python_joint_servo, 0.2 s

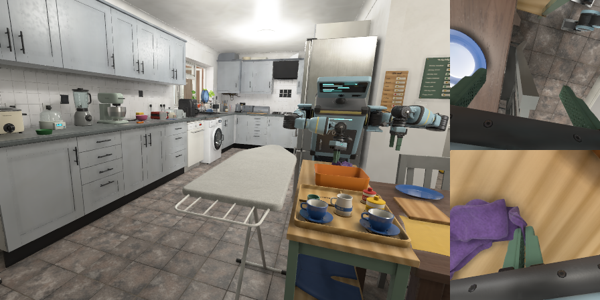R joints 115 16 -93 104 72 -88 40, 480 -18 857, 21 -4 -98, 74 -65 19, 4. L joints 115 67 -73 127 97 -101 -29, 401 298 963, 1 -1 -100, -100 -1 -1, 110. Torso joints 377. Base. Camera 2060 -177 1207, -92 -34 -20, -35 94 3
right.servo_j([2.006, 0.281, -1.631, 1.817, 1.265, -1.541, 0.691])
right.gripper.move(0.004)
left.servo_j([2.007, 1.168, -1.267, 2.221, 1.688, -1.767, -0.505])
left.gripper.move(0.110)
torso.move(0.377)
base.move(0.000, 0.000, 0.000)

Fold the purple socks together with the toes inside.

right.servo_j([2.061, 0.189, -1.687, 1.901, 1.148, -1.592, 0.694])
right.gripper.move(0.006)
